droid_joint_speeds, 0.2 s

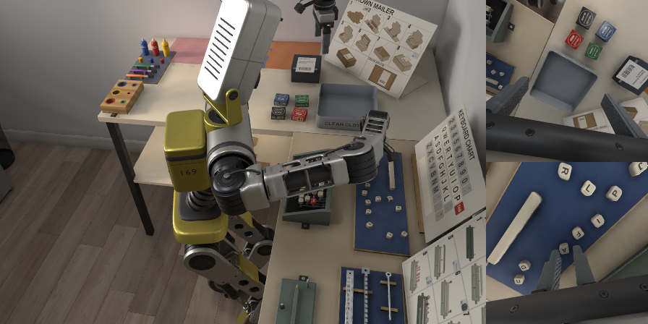R joints 100 2 -113 72 -72 72 116, 477 29 37, 0 0 -100, -78 -63 0, 20. L joints -13 129 26 88 128 -99 15, 388 392 316, 0 0 -100, 0 100 0, 110. Torso joints 378. Base. Camera 73 -932 1051, 1 73 -69, 99 -7 -7

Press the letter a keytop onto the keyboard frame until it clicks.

[-0.03, -0.05, -0.01, -0.12, 0.00, 0.01, -0.02, 0.82, -0.01, 0.01, 0.00, -0.01, 0.00, 0.00, 0.00, 0.00, 0.000, 0.000, 0.000, 0.00]
